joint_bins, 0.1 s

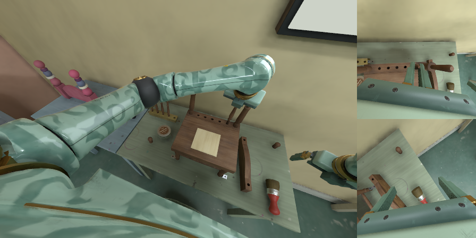R joints 17 61 -17 123 81 -109 -88, 428 -386 192, 32 -12 -94, -37 -93 -1, 110. L joints 80 1 -71 85 82 -112 -84, 545 -74 304, 47 -12 -88, -26 -97 0, 11. Torso joints 338. Base. Head 21 52. Camera 136 27 648, 58 22 -79, 36 -93 0

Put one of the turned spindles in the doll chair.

128 128 128 128 128 128 128 255 127 128 128 128 127 129 127 0 128 128 128 128 128 128
